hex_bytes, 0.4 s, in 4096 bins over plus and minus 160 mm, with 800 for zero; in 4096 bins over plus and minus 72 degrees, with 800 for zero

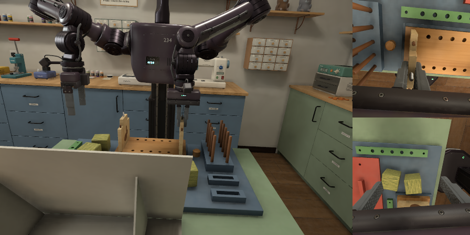R -332 219 695, 0 100 0, -12 0 99, 108. L 33 266 704, 0 100 0, -100 0 2, 12. Base. Camera 409, 2 33 94, 100 -5 0

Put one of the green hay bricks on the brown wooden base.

5937FDAE67F98027F258780B7FB807800800800BFC800800800
